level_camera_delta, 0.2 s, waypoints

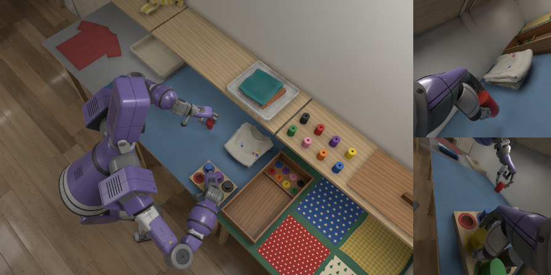R 27 1574 567, 0 100 7, 1 -7 100, 52, tips 15 13 124, 24 80 125, 7 80 126, -10 41 66. L 33 1506 889, 25 97 5, -95 26 -16, 35, tips 15 -21 124, 24 -71 125, 6 -71 125, -10 -42 56. Base. Camera 2353, 1 88 47, 100 -1 0

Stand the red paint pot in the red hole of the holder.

R500492500t500500500i500500500m500500500r500500501 L500500500500500500485t501488498i499507499m500505499r500500500 B500500500
